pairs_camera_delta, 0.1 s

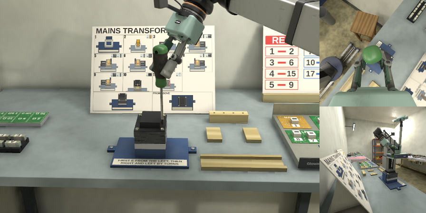R 5 -89 817, -49 87 0, -59 -33 74, 32. Base. Camera 505, -2 -91 -41

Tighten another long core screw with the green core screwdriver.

position x=+1 y=+4 z=+1 rotation rx=-0.1 ry=-6.7 rz=-3.1 grip=-6 | base forward=+0 left=+0 turn_left=+0.0
